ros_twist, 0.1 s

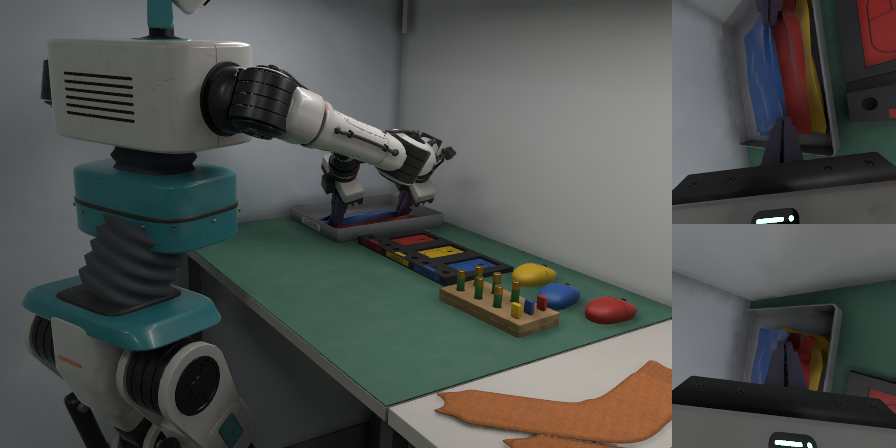R 741 -120 38, 51 48 -72, -31 -67 -67, 3. L 566 -37 39, 47 39 -79, -35 -74 -57, 2. Base. Camera -759 -920 474, 80 53 -27, 56 -83 2

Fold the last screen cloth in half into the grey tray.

right_twist: {linear: {x: 0.000, y: 0.000, z: 0.000}, angular: {x: 0.00, y: 0.00, z: 0.00}}
right_gripper: {position: 0.020}
left_twist: {linear: {x: 0.000, y: 0.000, z: 0.000}, angular: {x: 0.00, y: 0.00, z: 0.00}}
left_gripper: {position: 0.020}
cmd_vel: {linear: {x: 0.000, y: 0.000}, angular: {z: 0.00}}
